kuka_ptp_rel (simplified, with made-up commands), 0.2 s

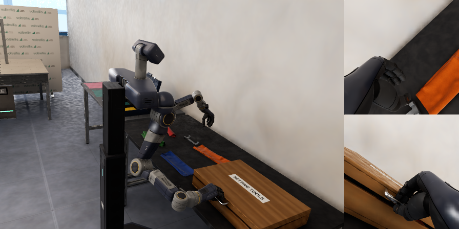R joints -9 -19 82 84 106 -78 -98, 291 -468 946, 75 4 -67, 66 4 75, 8, tips 15 33 125, 21 56 126, 4 56 125, -12 56 122, -27 58 109. L joints 19 51 -38 78 23 -87 18, 612 148 1044, -9 -1 -100, -99 8 9, 28, tips 15 -25 124, 21 -69 125, 4 -68 125, -12 -69 122, -28 -71 109. Torso joints 687. Base. Camera -475 -1376 1799, 43 83 -35, 90 -43 8

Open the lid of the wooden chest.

R: PTP_REL {A1 0.11, A2 -0.07, A3 -0.06, A4 0.91, A5 -0.12, A6 0.18, A7 0.86}
R: GRIP(0.0)
R: SET_thumb({thumb_x 0.1, thumb_y 1.2, thumb_z -0.6})
